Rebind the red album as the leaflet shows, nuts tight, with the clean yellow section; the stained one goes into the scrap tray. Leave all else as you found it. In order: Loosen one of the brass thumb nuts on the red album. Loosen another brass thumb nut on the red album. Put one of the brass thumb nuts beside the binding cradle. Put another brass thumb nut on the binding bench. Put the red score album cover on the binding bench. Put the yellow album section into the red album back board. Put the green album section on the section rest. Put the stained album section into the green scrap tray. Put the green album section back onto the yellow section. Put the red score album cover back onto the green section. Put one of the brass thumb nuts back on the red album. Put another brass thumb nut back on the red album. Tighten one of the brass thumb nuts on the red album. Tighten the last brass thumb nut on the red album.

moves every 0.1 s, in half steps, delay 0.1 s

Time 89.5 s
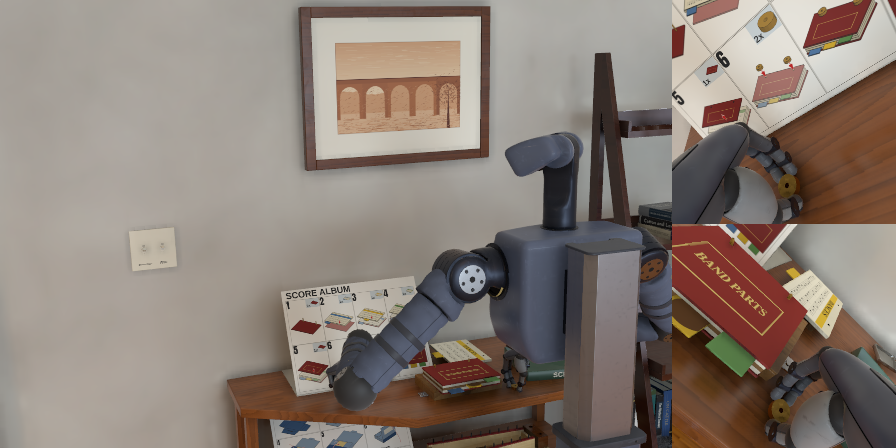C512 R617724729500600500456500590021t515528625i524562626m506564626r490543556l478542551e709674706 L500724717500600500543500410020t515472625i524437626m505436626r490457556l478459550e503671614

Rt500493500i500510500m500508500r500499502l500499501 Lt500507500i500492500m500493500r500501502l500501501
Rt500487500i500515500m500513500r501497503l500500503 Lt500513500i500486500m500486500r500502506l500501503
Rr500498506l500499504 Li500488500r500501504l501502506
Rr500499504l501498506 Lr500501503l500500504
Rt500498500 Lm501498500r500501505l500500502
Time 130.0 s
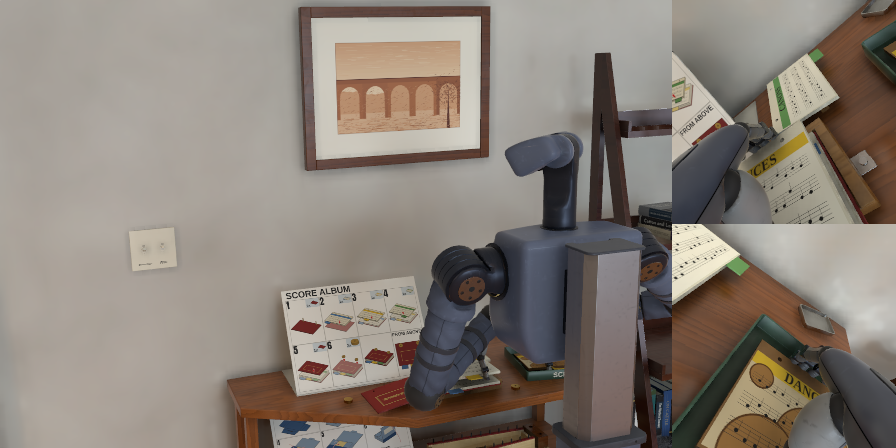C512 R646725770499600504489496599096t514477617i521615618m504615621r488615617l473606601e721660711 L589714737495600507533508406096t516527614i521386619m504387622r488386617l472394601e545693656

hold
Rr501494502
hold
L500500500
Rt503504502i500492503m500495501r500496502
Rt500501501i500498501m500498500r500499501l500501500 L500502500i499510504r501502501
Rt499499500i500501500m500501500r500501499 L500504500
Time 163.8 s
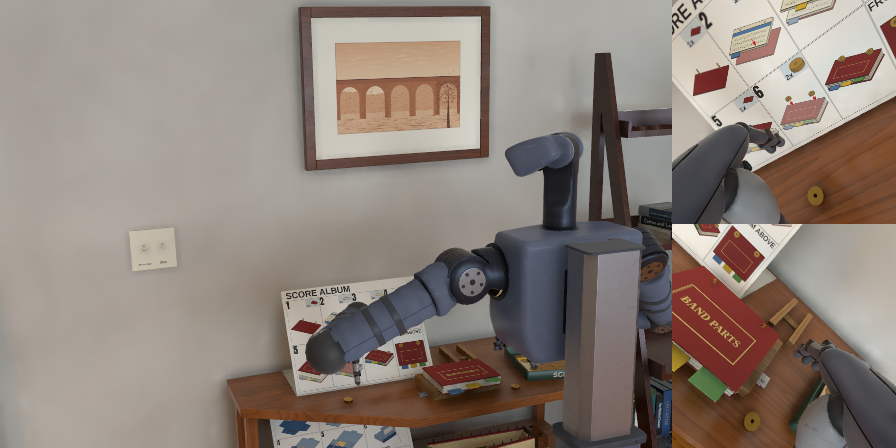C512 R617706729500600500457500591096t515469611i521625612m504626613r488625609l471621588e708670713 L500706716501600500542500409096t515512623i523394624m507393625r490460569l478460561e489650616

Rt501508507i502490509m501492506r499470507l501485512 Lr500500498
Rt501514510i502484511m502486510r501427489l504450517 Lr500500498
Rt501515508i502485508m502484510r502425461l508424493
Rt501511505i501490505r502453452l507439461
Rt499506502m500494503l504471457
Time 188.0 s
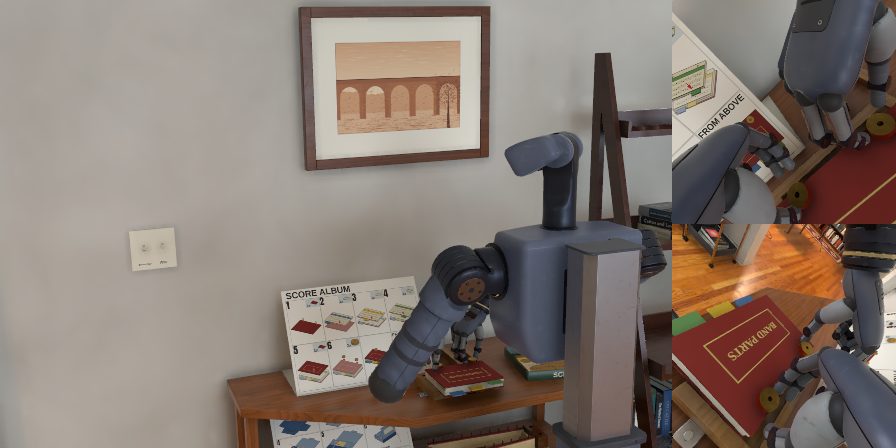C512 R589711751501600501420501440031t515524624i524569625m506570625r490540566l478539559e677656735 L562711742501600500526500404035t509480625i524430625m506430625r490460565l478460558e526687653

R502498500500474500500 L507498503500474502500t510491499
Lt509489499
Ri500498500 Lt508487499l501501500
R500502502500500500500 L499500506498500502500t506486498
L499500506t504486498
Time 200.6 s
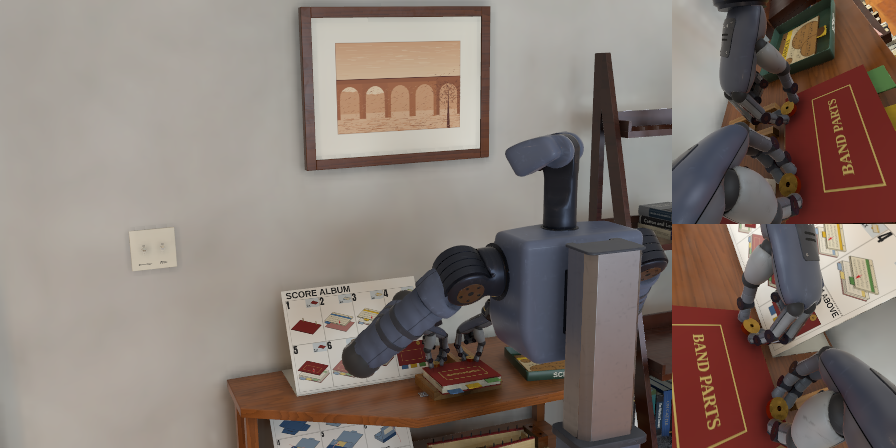C512 R589711751501600500417501556017t513529624i523563625m506560625r491541558l479541552e690666726 L563711742499600500417499444017t515470625i524437625m506438626r491459558l479459552e508672659

R496500499502610500500 L500500500500608498500
R496500499502610500500 L500500500500610498500t499487496r500498499
R496500499502586500500t504513496r500502499 L500500500500586498500
R498500498502542498500 L500498500500542500500
hold
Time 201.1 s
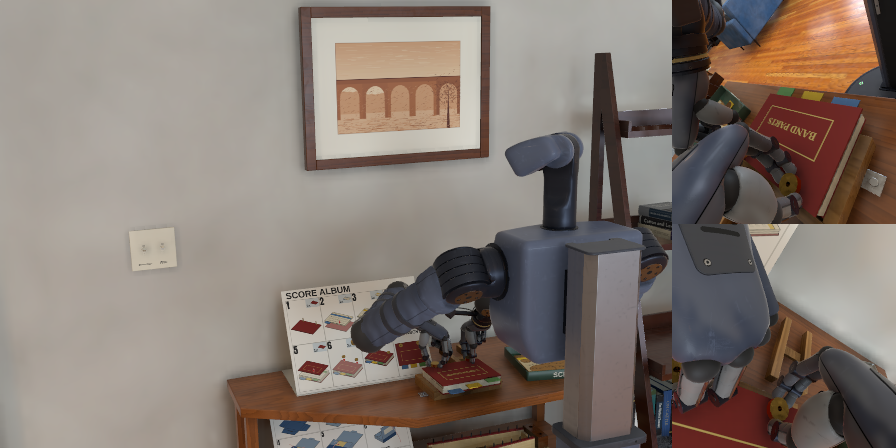C512 R589711751499600500491500600017t513530624i523563625m506561625r490543556l478542551e670680715 L563711742500600500404500529017t515470625i524437625m506438626r490457556l478458551e514664679

R498498498500502498500 Lt499491498i500504499m500504498
hold
hold
Rt502506499i500497499m500497499 Lt499495499i499502499m500502499
Rt500501500i500501500m500499500 L500500500t500500499i499500500m500501500
R498500498500498498500t500499500i500502500m500502500 L500500500500498500500t500501500i500499500m500499500
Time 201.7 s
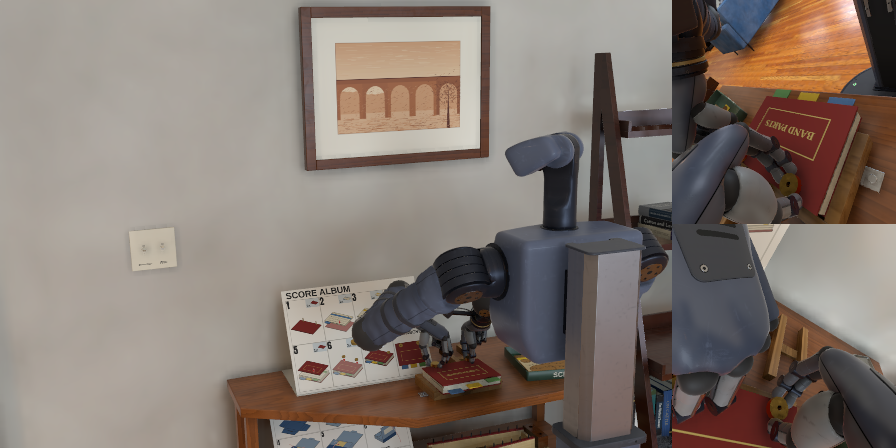C512 R589711751500600500493500600018t514529624i524564625m506561625r490543556l478542551e670680715 L563711742500600500404500530018t515471625i524437625m506437626r490457556l478458551e515664679

R498500498500490498500t500498500i500503500m500503500 L500500500500492500500t500502500i500497500m500497500
R498500498500458500500t500496500i500504500m500504500 L500500500500460500500t500503500i500496500m500496500
R500500500500422500500t501495500i500504500m500507500r500499502l500499501e570470528 L500500500500424500500t500505500i500494500m500493500r500501502l500501501
R502500500500402500500t501497500r500497503l501498505 L500500498500402500500i500497500m500495500r500504503l500501504
R502500500500394500500m500503500r500499505l500499503 L500500498500394500500t500502500r500501505l500501503
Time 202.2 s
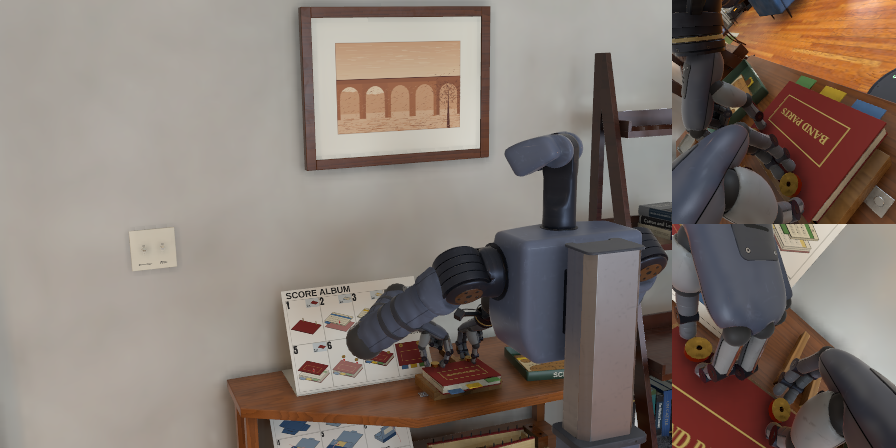C512 R588711751501600500445500584030t514524624i524569625m506569626r490542558l478541553e682674720 L563711742499600500402499480031t515476625i524430625m506431626r490459557l478459553e509667668

R502500500498394500500t501500500r500499503l501498503 L500500498502394500500r500501504l501501505e486530425
R502500502498398500500r500500502l501498503 L500498500502398500500r500499505l501501504
R502500502498402500500r500500502 L502500500502404500500l501501504
R502500502498408502500r500500502l500500502e497446539 L502500500502408500500r500500503l500500502
R501500504498412502500r500500502l500500502 L500500500500410500500l500500502
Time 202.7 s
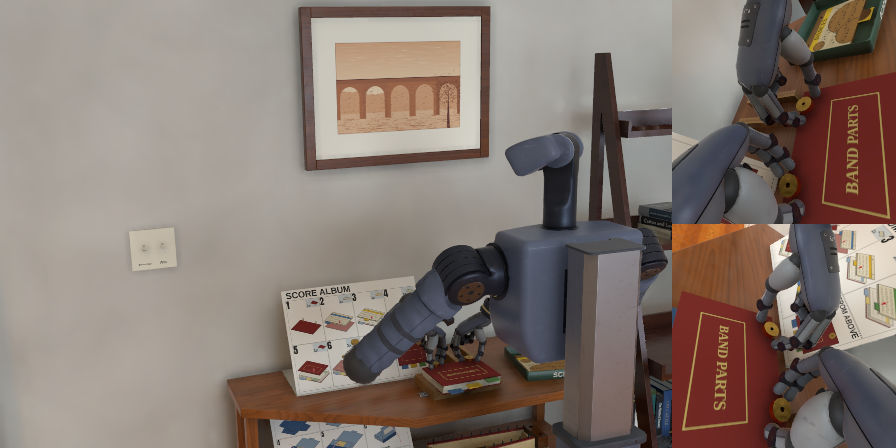C512 R589711750501600500400501506031t515524624i523569625m506570626r490541562l479538557e689659731 L563711742500600500457500409031t515477625i524430625m506430626r490459564l479461559e511676653

R501500504500410500500r500500502 L500498502500410502500r500500502l500500501
R500500500498406500500r500500502 L500500502500408502500r500501501
R500500500498402500500r500500502l500501501 L500500500500400502500
R500500500500400500500 L500500500500398502500
R500498500500432500500 L502500500500432502500
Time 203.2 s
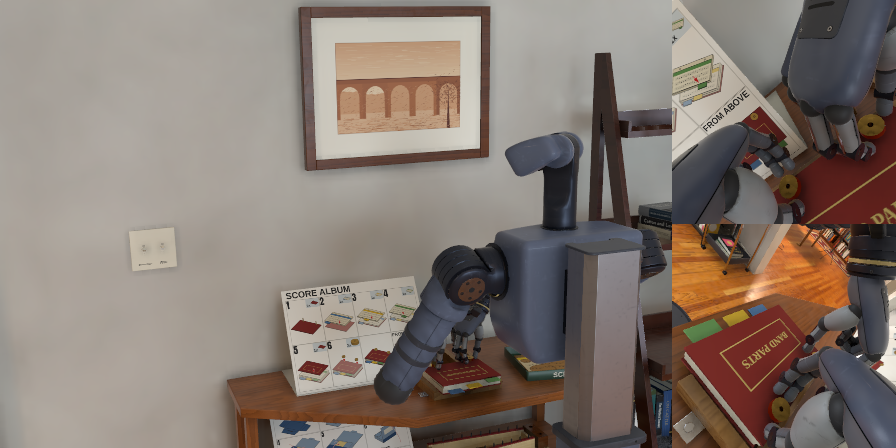C512 R589711751500600501433500426031t515524624i523570625m506570626r490541565l479539559e672654736 L563710742501600501544500410031t515477625i524430625m506430626r490460566l479461560e532689655

R500498500498474500500 L502502498498474502500
R500500500500494498500
hold
hold
R500500500500502500500t500503500i500497500m500496500 Lt500495500i500503500m500504500
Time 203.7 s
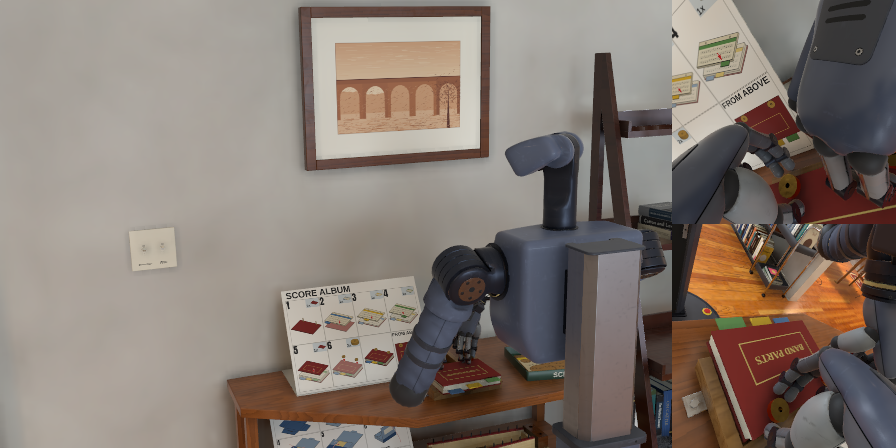C512 R589711751500600500442500418031t515524624i523570625m506570626r490541566l479539560e668653737 L563711742500600500554500416031t515477625i524431625m506430626r490460566l479461560e536690656

Rt500505500i500495500m500495500 L500500500t500494500i500505500m500506500
R502500500500502500500i500495500m500494500 L500500500500502500500t500494500i500505500m500506500
Rt500504500i500495500m500494500 Lt500495500i500505500m500506500
R500500500500504500500t500504500i500495500m500494500 L500500500500504500500t500500499i500505500m500506500
R500500500500506500500t500499500i500495500m500499500 L500500500500506500500i500505500m500501499
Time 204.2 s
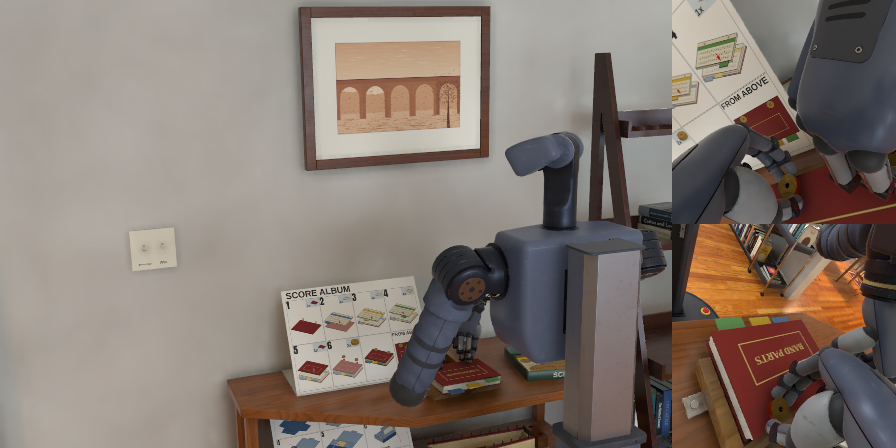C512 R589711751500600500441500419020t515528625i524563626m506563626r490541566l479539560e669653737 L563711742500600500553500415020t515472625i524437625m507437626r490460566l479461560e535690656

R500500500500510500500t501502500i500499500m500498499 L500500500500510500500t500497499i499501500m500502499
R500500500500520500500t501507498i500498499m500496498l500500499 L500500500500518500500t500491498i499501499m500504498l500500499
R500500502500540500500t501512497i499496498m500494497r500500497l501500497e540504497 L500500500500540500500t500486497i499503498m500506498r500500497l501500497
R500500500500562500500t501510498m500495498 L500498500500562500500t500488497
R500500500502580500500t501509498r500500497l501501497 L500498500500580500500i500504499r500500497l501499497
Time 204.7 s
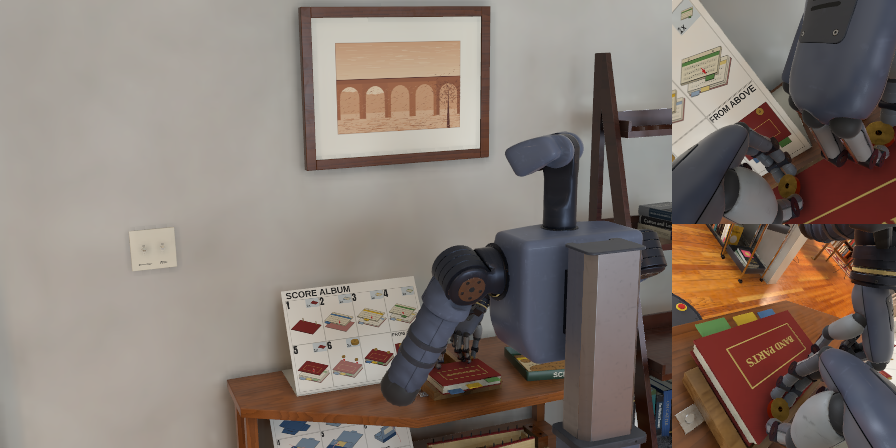C512 R589711751501600500419500441018t514529624i524562625m507562625r490541563l479539557e677655736 L563711742500600500525500403018t516471624i524438625m507438626r490460563l479461557e527687654

R502500500500590500500t502510498i499495499m499494498r500500497l501500498 L500500500500592500500t500488497i499505499m499507498r500500497l501500498
R502500498500592502500t502512497l500500498e555534469 L500498500500594498500t500486497i499506499r500500497l500500498
R500500498500590502500i499494498m500493497r500500497l500500498e538546462 L500498500500590498500m499507497r500500497l500500498
R500500500500590500500l500500498 L498500500500590498500i499506498m500507497r500500497l500500498
R500502500500592500500m500493497r500501497l500501498 L498500500500592498500l500499498
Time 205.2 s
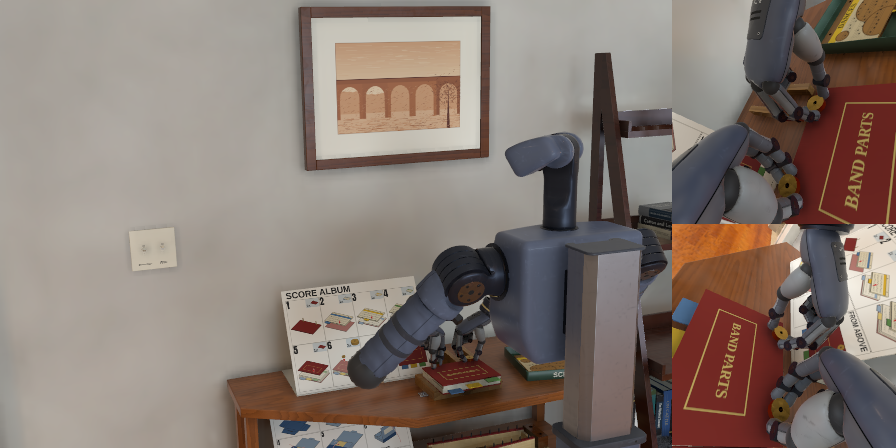C512 R589711751500600500402500522017t514529624i524562625m507562626r490541559l479540554e690663728 L563711742499600499443499418017t516470625i524438625m506438626r490460559l479460554e509674656

R500500500500596500500l500501498 L498500500500594498500r500499498l500499498
R500500498502602500500 L498500500500600498500
R500500500502608498500r499501498l500501499 L498500500500608498500
R500500500500610498500 L498500500500610498500t499487496r499499499l500499499
R498500500500606498500 L500500502500606498500
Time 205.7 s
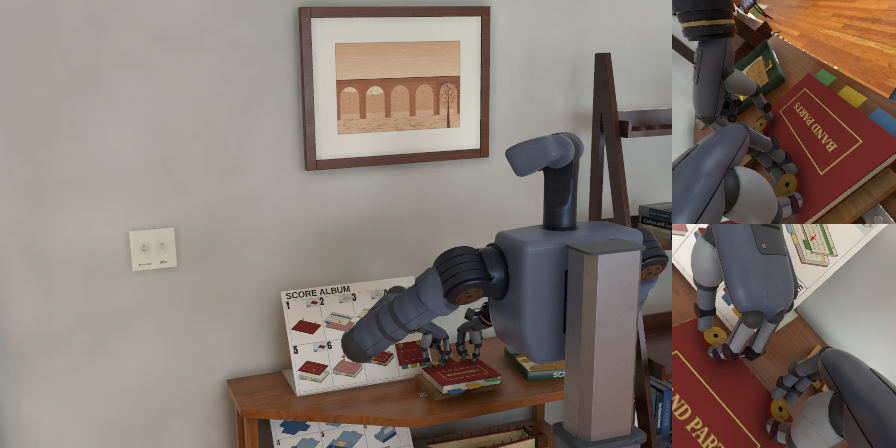C512 R589711751499600499462500592017t515529624i524562625m506562625r490542556l478541552e678677718 L563711742500600500400500499017t516470625i524438625m506438626r490459557l479459552e510665672

R500500498502570498500 L500498502500570500500
R500500498502528498500 L500498500500528500500i499507498r500498499
hold
Lt498489497i499506499m500506498
Rt502510497i499496499m500495498r500501500 Lt499493498i499503499m500504498
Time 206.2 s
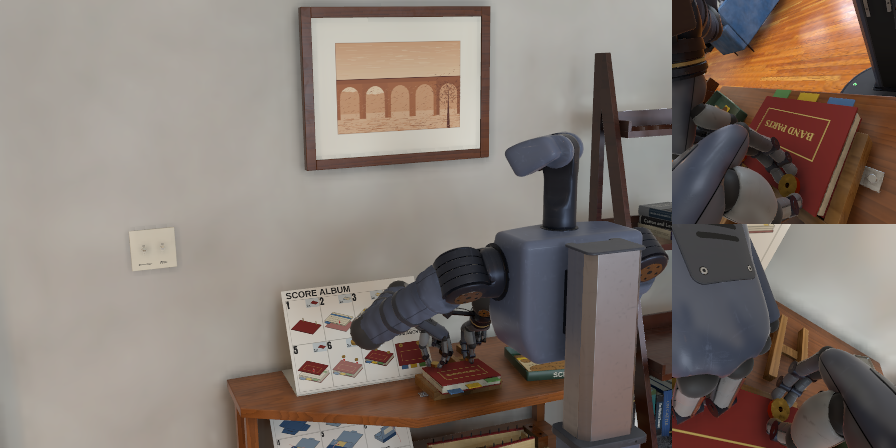C512 R589711751500600500493500600017t514529624i524562625m506562625r490542556l478542551e669681715 L563711742500600500405500530017t515470625i524438625m506438626r490457556l478458551e514663679

Rt501504499i500498499m500498499 Lt500497499i500501499m500502499
R500500498500498500500t500499500i500501500m500501500r500499500 Lt501500500i500499500m500499500r500501500
Rt500498500i500502500m500502500r500499500 L500500500500498500500t501502500i500498500m500498500
R500500500500494500500t500497500i500503500m500503500 L500500500500492500500t500503500i500497500m500497500
R500500500500462500500t500496500i500504500m500504500 L500500500500462500500t500504500i500496500m500496500
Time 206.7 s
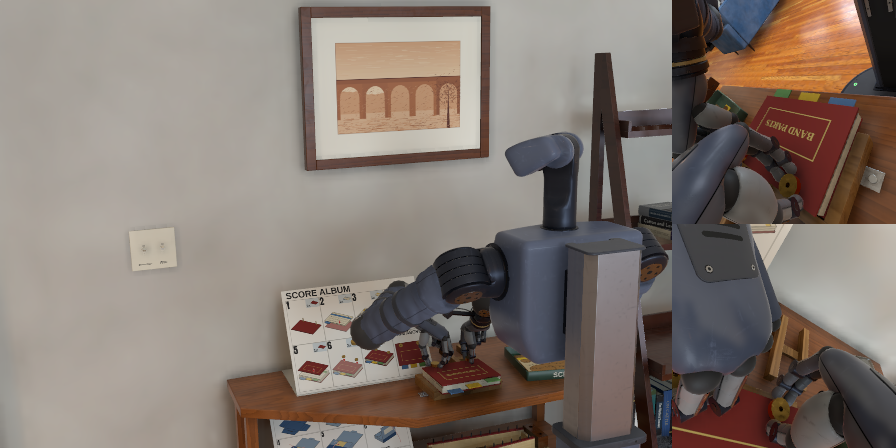C512 R589711751500600500490500599022t514527624i524564625m506565626r490542557l478542552e670680715 L563711742500600500404500527022t516473625i524436625m506435626r490458556l478458551e513663679

R500500500500426500500t500496500i500505500m500506500r500500503l500499503e568472528 L500500500500428500500t500504500i500495500m500495500r500501504l500501501
R502500500500404500500m500504500r500499504 L502500498500404500500l500502505
R504500499500394500500t500497500l501497504 L502500498500394500500r500501507l500501504
R504500499498394500500i500501500r500499505l501498503 L500500500500394500500t499500500e484528426
R502500502498398500500l501499503 L500498500502398500500r500500504l501502503e512548435
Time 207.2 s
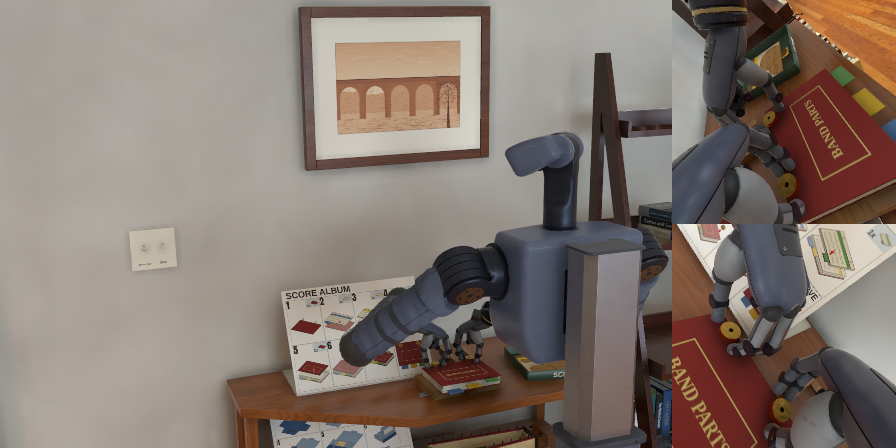C512 R589711750501600500418501557032t515523624i524569625m506570626r490540561l479539556e687669724 L563711742499600499416499445031t515477625i524431625m506430626r490460563l478460555e506669661

R500500502498402500500t500501500i500501500r500500504 L502498500502404500500r500500502l501501504
R500500502498408502500l500500502e499444539 L502500500502408500500r500500502l501501503e540550462
R503500504498412502500r500500502 L500500502500410500500
R502500502498410500500l500500502 L500500500500410500500l500500501
R500498498498408500500 L500500500500408502500
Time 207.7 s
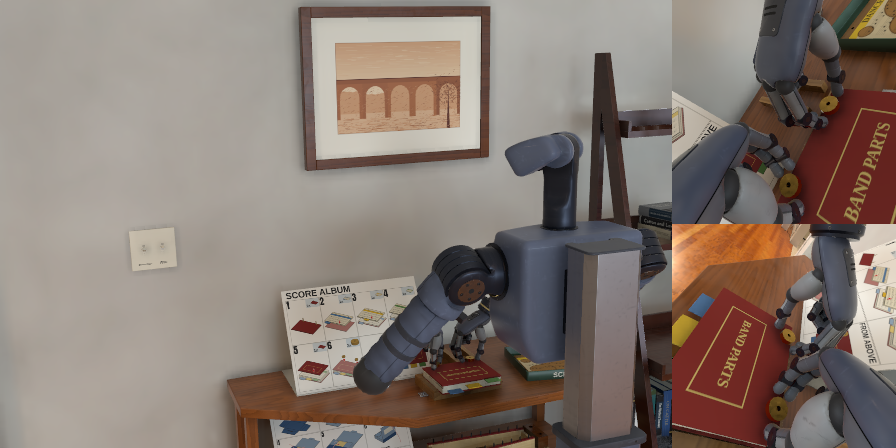C512 R589711751501600500403501474031t515524624i524570625m506569626r490540566l478539559e685657733 L563711742501600500488500401031t515476625i524431625m506430626r490460566l479461559e518682652

R499500496498402500500 L500500500500402502500
R500500500500398502500m500501500 L500500500500398502500
R498498500500428502500 L502500500498428502500m500500499
R500498502500470500500 L502500500498470502500t501499499
L502500500
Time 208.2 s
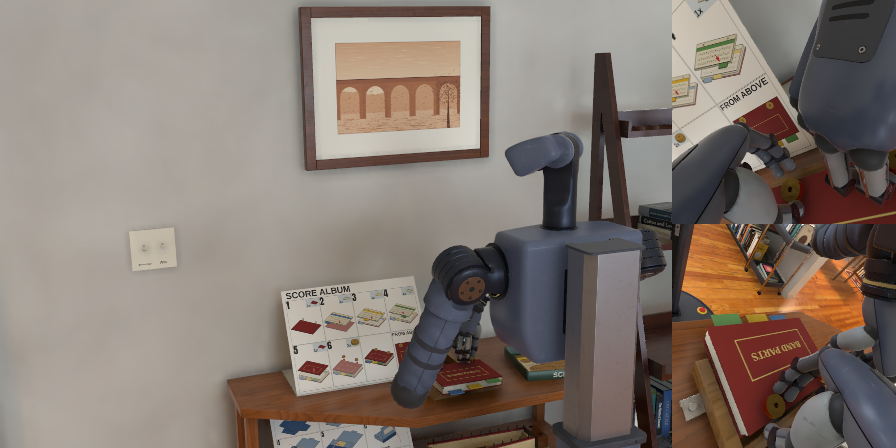C512 R589711751499600500442500419031t515524624i524570625m506570625r490540566l478539560e669654737 L562711742501600500554500416032t514477625i524431625m506430625r490460566l479461560e537691655

Lt502498499
hold
hold
R503500495t500505500i500496500m500495500 L504500497t500501500i500505500m500504500
R504500491 L505500495
R505500495t500505500i500496500m500495500 Li500505500m500504500
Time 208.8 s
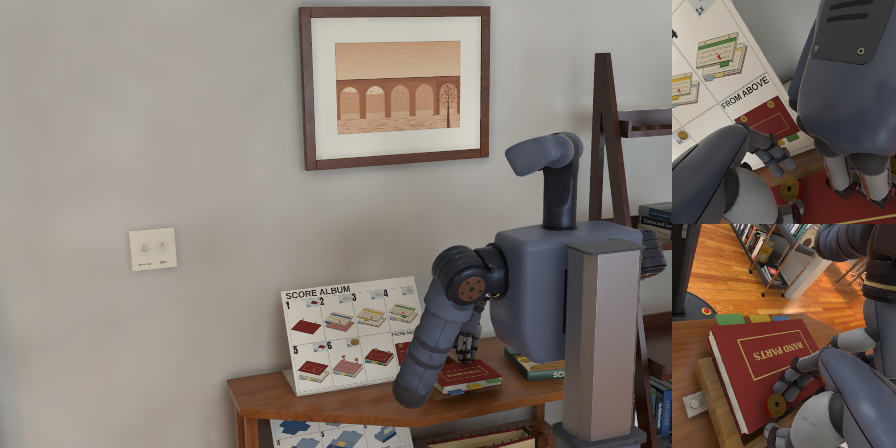C512 R589711750500600500442500419027t515526624i524568625m506568626r490540566l478539560e669654736 L563711742500600500554500416029t515477624i524433625m506432625r490460566l479461560e537691655

Rt500504500i500496500m500495500 L502500498i500505500m500504500
R500500500500502500500t500504500i500496500m500495500 Li500505500m500504500
Rt500499500i500495500m500499500 L500500500500502500500i500505500m500504500
R500500500500504500500t501504499i499499500m500498499l500500499 L500500500500504500500i499501500m500504501
R502500500500506500500t501509498i499498499m500497498r500500498l501501498 L500500498500506500500t500497500i499502499m500501500
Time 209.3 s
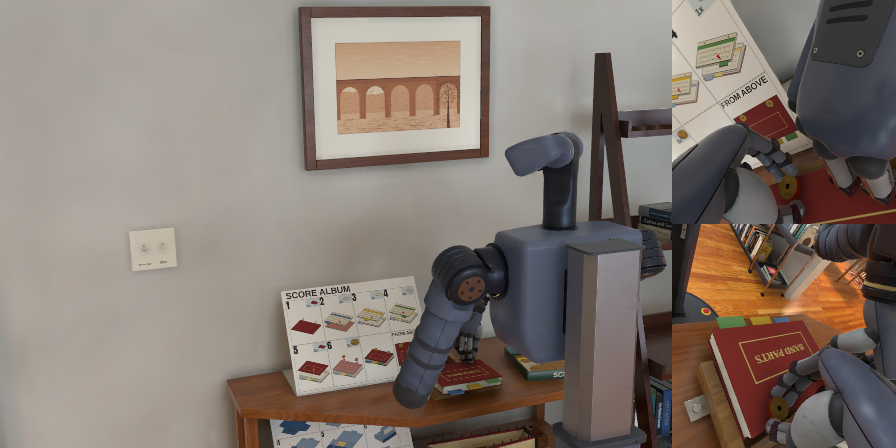C512 R589711749500600500441500419020t514528625i524564626m506563626r490540566l478539560e670654736 L563711742500600500553500415024t515478624i524439626m506437625r490460566l479461560e537691655

R502500500500510500500t501512497i499497499m500495498r500500497l501500497 L500500498500510500500t500493499i499504498m500502498r500500498l500499498
R500500500500518500500t501509498r500500497l501501497 L502500498500520500500t501489498i499506498m500504497r500500497l501500497
R500500500500540500500i499495499r500500497 L500500500500540500500t501490498i499506498l501500497
R500500500500564500500r500500497l501500498e558506493 L500500500500562500500t500495499i499506499m500503499r500500497l501499497
R498500500500580500500t502509497r500500497l500500498 L500498500500580500500r500500497l501500498
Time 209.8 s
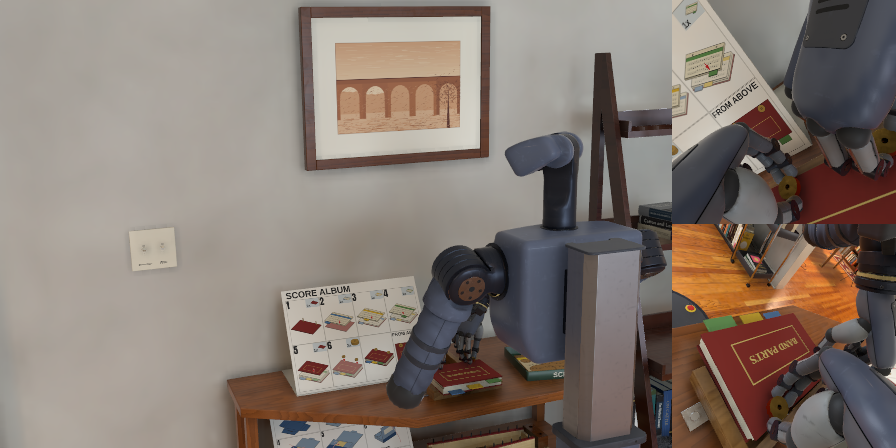C512 R590711750500600500428500431018t514530624i524564626m506563625r490540563l479540556e675656736 L563711742500600500537500407018t516473623i524440625m506439624r490460563l479461557e532690653

R498500500500590500500m500495498r500500497l500500498 L498498500500590500500t500493499r500500497l500500498
R498500500500592502500t502510497i499495498r500501497l500500498e553538466 L498500500500594498500t500492498i499507498m500504499r500500497l500500498
R498500500500592502500t501511497i499494498r500501497l500501498e535550457 L496500501500594498500t500491498l500500498
R498500502500594500500t501513497m500495498l500501498 L496500501500592498500r500499497l500499498
R496500503500594500500t502513497r500501498 L496500503500592498500t499491498
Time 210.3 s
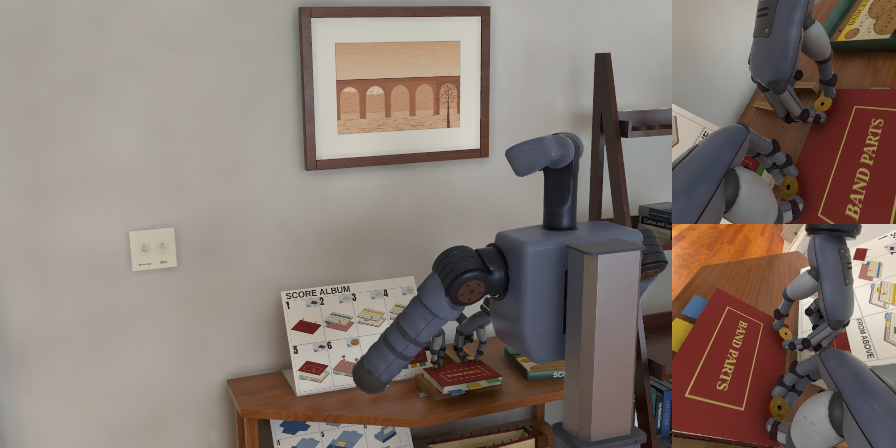C512 R589711750500600500401500514018t514530624i524564625m506562625r490541558l479540553e690664727 L563711741499600500449499414018t516473624i524441626m507440625r491460559l479460553e510675655

R496500503500596500500l500501499 L496500503500596498500l500499499
R496500503502602500500r499501499l500501499 L494500503500602498500r499499499l500499499
R496500503502608498500 L494500503500608500500
R496500503500612498500 L495500505500610500500
R496500501500604500500 L495500505500602498500r500498499
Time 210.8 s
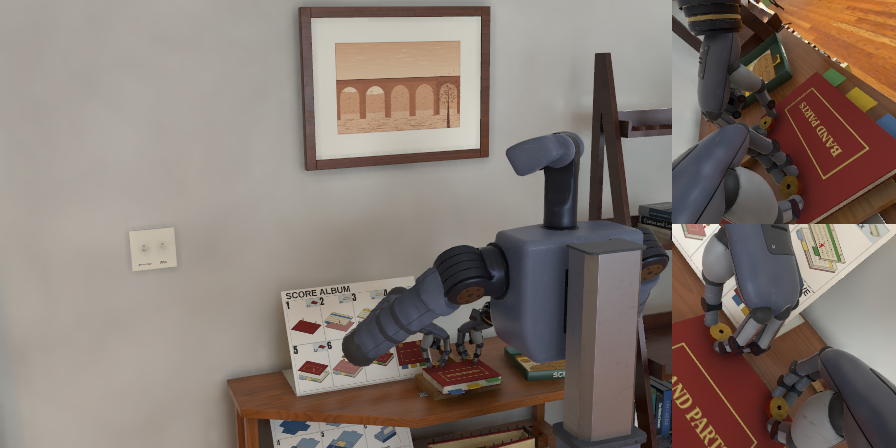C512 R589711750500600500454500589017t514530624i524563625m507562625r490542556l478542551e677678716 L563711742499600500400499491017t516473624i524440626m507439625r490458557l478459551e511665673

R498500498502566498500 L496500503500564498500
L498498500500524500500
hold
hold
Rt503509498i499495499m499495499r500501500 Lt499495499i499505498m500502499
